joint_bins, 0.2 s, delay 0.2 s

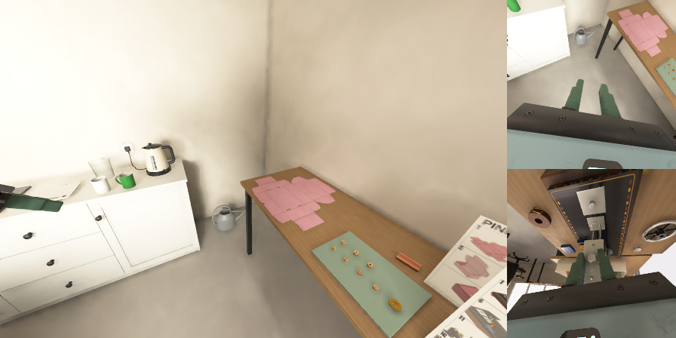R joints 79 112 -108 59 -96 78 -79, -90 -851 981, -57 -10 -82, 43 -88 -19, 24. L joints 117 96 -74 128 -85 77 21, 374 413 1253, 66 -16 -73, -23 -97 1, 30. Torso joints 508. Base. Camera 117 1 1464, 89 2 -45, 2 -100 0

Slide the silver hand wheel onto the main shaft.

122 139 162 137 125 149 151 55 127 128 127 128 128 128 128 69 129 128 128 128
